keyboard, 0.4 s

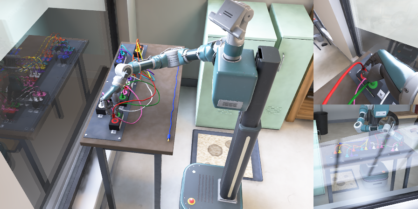R -211 1026 1022, 23 76 -61, -94 0 -35, 1, tips 13 36 124, 16 60 126, 7 45 63, -10 43 56, -22 42 51. Base. Camera 1120, 0 69 73, 100 0 0

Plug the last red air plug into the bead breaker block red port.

> d1 f3 w1 x1 index 0 -2 -1
